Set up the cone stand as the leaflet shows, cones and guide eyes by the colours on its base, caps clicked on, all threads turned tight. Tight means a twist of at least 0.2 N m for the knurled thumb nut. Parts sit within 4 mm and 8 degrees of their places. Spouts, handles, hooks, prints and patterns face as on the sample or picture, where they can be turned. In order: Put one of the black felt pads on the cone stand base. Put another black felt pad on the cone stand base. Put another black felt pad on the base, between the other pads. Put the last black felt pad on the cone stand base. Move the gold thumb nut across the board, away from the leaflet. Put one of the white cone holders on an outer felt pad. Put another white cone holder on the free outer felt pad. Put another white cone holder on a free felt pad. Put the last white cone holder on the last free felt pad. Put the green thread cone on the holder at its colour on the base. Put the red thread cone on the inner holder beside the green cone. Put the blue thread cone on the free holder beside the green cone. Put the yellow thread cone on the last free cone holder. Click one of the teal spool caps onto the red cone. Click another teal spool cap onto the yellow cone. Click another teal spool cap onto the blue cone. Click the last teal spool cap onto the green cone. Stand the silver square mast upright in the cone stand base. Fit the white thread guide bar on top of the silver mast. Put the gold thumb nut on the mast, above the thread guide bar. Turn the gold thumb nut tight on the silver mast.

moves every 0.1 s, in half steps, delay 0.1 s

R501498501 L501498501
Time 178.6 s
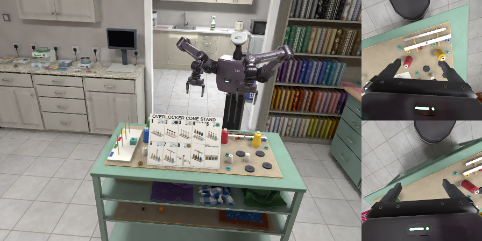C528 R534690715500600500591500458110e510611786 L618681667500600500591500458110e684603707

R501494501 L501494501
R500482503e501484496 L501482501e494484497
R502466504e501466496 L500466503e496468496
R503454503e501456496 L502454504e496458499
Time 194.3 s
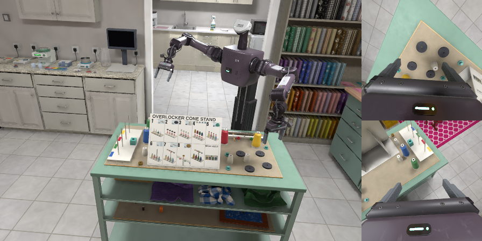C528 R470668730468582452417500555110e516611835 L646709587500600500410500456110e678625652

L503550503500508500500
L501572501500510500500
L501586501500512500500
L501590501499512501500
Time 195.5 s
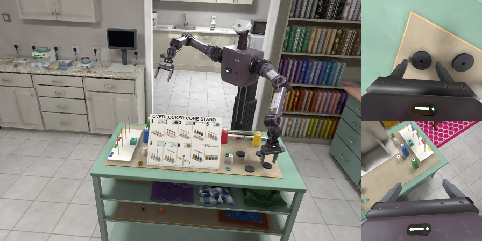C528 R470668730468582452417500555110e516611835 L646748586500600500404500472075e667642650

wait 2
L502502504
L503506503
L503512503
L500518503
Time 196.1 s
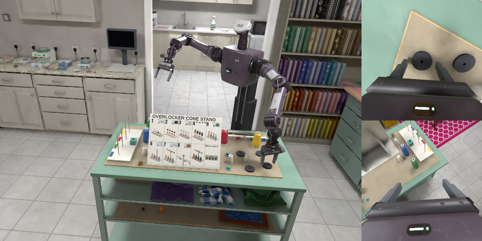C528 R470668730468582452417500555110e516611835 L647750586500600500404500472075e666643650

L500518503499500501500
L500512503
L500504503
hold
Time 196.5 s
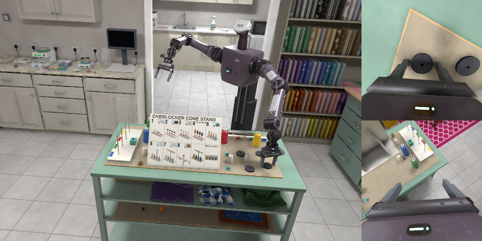C528 R470668730468582452417500555110e516611835 L646753586500600500404500472075e665645650

hold
L502496504500500500497
L502498504500500500496
hold
L500498503
L500496503500500500497
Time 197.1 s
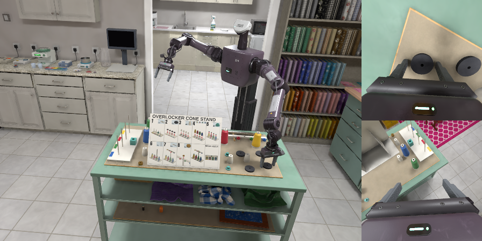C528 R470668730468582452417500555110e516611835 L647753586500600500404500472071e665645650

hold
L500498503500500500497
L500498503
L500496503500500500497
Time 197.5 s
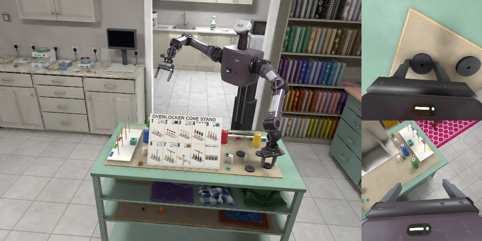C528 R470668730468582452417500555110e516611835 L646753586500600500404500472065e665645650

hold
L500498503499500501497
hold
L502498504500500500497
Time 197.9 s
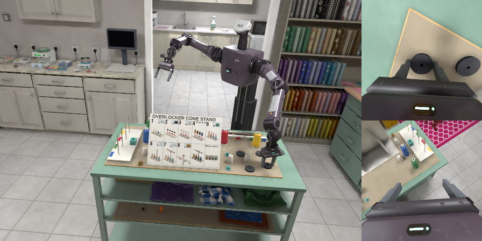C528 R470668730468582452417500555110e516611835 L646753586499600500404499472059e665645650

hold
hold
hold
L502480504
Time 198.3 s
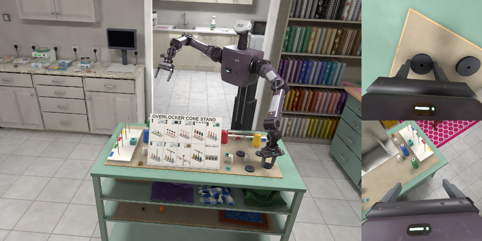C528 R470668730468582452417500555110e516611835 L646753586500600500404500472058e665645650

L499458504500502500500
L488436516500508500500
L474422530500518500500e537464505
L457430545500528500500
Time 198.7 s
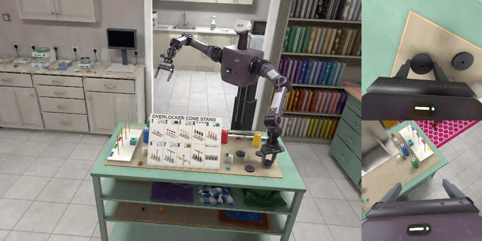C528 R470668730468582452417500555110e516611835 L644743588500600500403500476058e673638650

L446448557500536500500
L439458561500538500500
L439460561500538500500
L441460560501538499500
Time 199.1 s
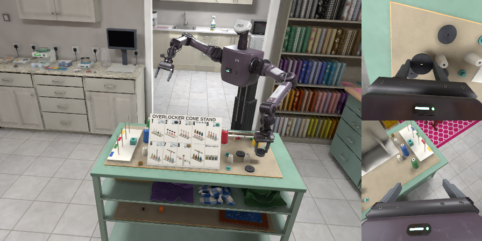C528 R470668730468582452417500555110e516611835 L632732599500600500400500503058e678633652

L441460560501538499500
L439460561500538500500e486478498
L439460561500538500500e479474496
L441460560500538500500
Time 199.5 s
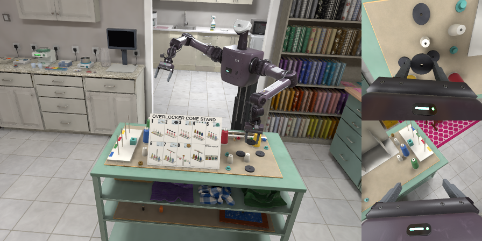C528 R470668730468582452417500555110e516611835 L618723612500600499405500532058e676629652

L441460560501538501500
L441460560501538501500
L441460560500538500500
L441460560501538499500e455474495
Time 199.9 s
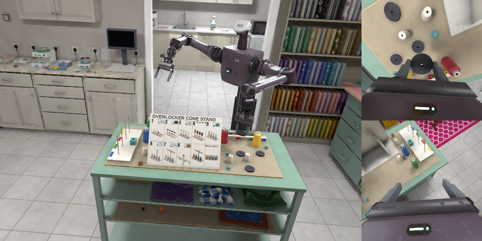C528 R470668730468582452417500555110e516611835 L605714625499600499419500559058e671625651

L441460560500538500500e448458500
L442460558500538500500e446452504
L446464554500534500500e449466504
L460472542500526500500e459482502
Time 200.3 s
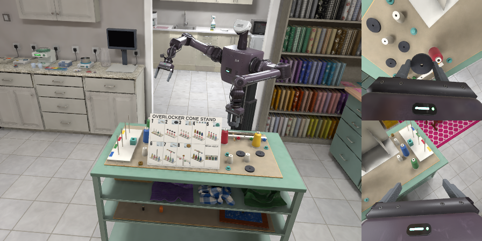C528 R470668730468582452417500555110e516611835 L591706637500600499440500580058e661617651

L477482527501518501500e470490502
L489492512501508501500
L500498503
hold
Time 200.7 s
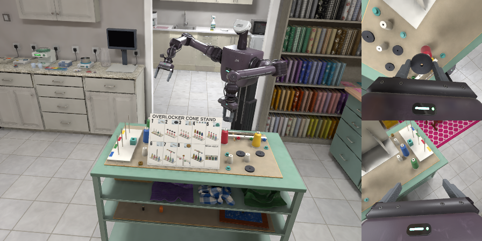C528 R470668730468582452417500555110e516611835 L586703642500600500449500586058e658615651

hold
L501498501
hold
hold
L503500500
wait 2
L503498500
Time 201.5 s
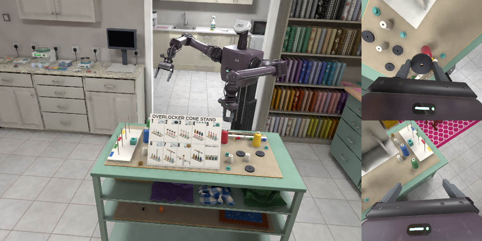C528 R470668730468582452417500555110e516611835 L586703642500600500448500586058e658615651

hold
B502498499
B508493497
B516486494
B524479491
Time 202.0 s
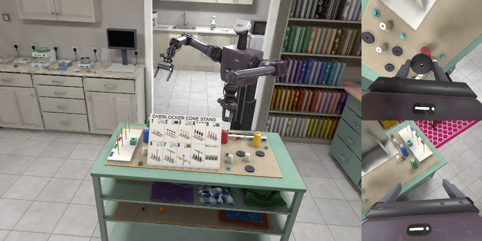C528 R467667732467582452417499556110e512611836 L582702642499600500449500586058e652615651

B532472489
B537467487
B541463485
B543461483
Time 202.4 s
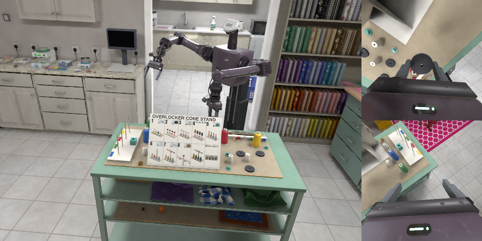C528 R442668739466582454419500559110e494611841 L554703644500600500453500588058e626615651

B544461483
B543462484
B541463485
B537467486
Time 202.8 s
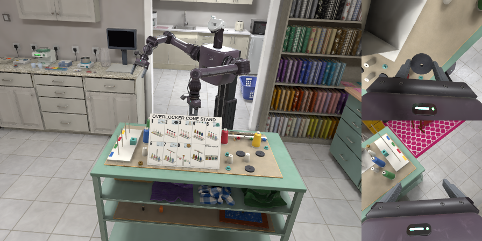C528 R411668750463582456423500563110e471611848 L518703650500600500458500591058e594615652

B531472488
B525478490
B517484493
B509492497
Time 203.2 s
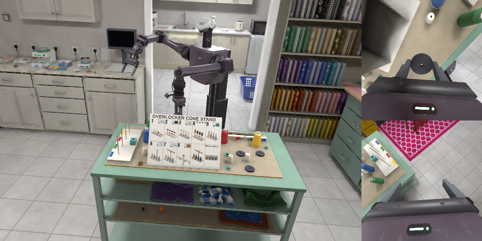C528 R398668757462582456424500565110e458611854 L502703653500600500460500592058e575615653

B504497499
B507496498
B515491495
B523485492
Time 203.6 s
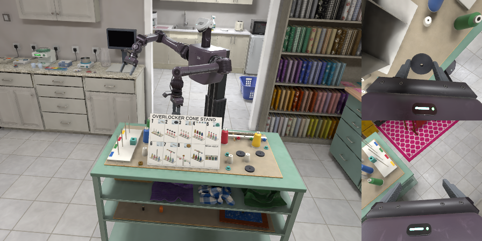C528 R396666757461581457425499566110e454611854 L499702653499600500461500592058e569615653

B530479490
B536475488
B541472487
B543470486
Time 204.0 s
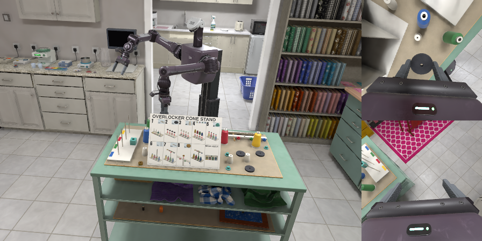C528 R371668765460582459428500569110e438611858 L470703657500600500465500594058e545615654

B544470486
B544470485
B544470485
B541472486
